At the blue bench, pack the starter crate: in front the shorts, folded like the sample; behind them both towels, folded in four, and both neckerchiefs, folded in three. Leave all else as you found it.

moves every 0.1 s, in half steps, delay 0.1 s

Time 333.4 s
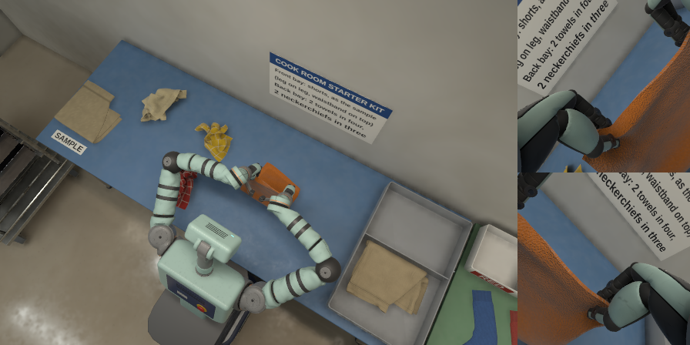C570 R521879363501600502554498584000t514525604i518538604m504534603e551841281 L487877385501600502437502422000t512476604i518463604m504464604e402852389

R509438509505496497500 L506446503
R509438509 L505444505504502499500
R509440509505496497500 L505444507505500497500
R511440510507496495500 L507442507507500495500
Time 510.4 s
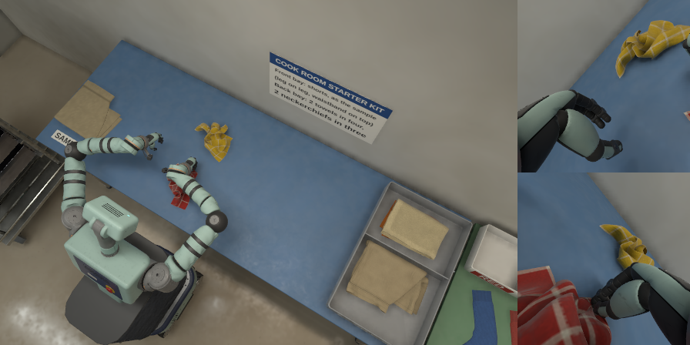C570 R408924411500600499544501590000t512532606i518540605m504542606e446876333 L369903432500600500453500412029t512481604i518440605m504439606e285877412

Rt506536479i497479488m501488493
hold
hold
R499500496i497480488
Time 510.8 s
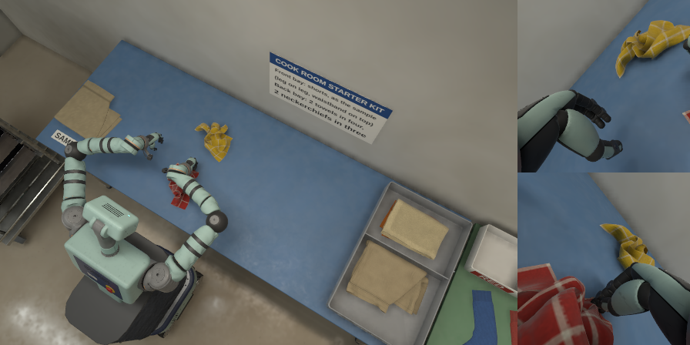C570 R408925411500600499544501590000t511542603i518537604m504539604e446876333 L369903432500600500453500412029t512481604i518440605m504439606e285877412

hold
R499500496
hold
R499500496
hold
R499500496
hold
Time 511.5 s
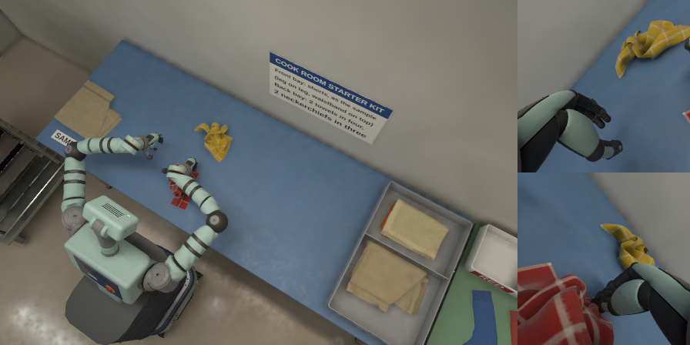C570 R407925410500600499544501590000t511542603i518537604m504540604e446876332 L369903432500600500453500412029t512481604i518440605m504439606e285877412

R499500496
hold
R499500496
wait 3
R503494496
R505490495
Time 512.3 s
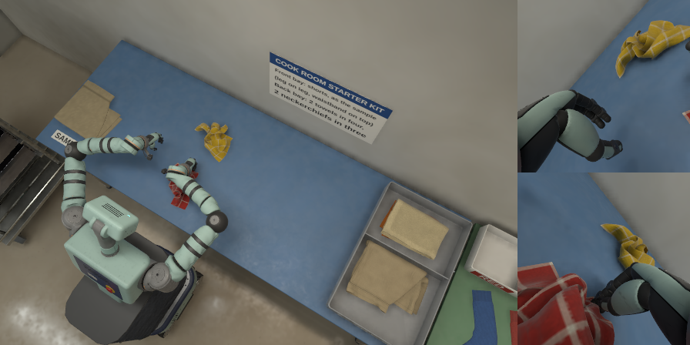C570 R407925410500600499543501590000t511542603i518537604m504540604e446876332 L369903432500600500453500412029t512481604i518440605m504439606e285877412

R509482493
R511476494
R511476494
R511476494502500498500
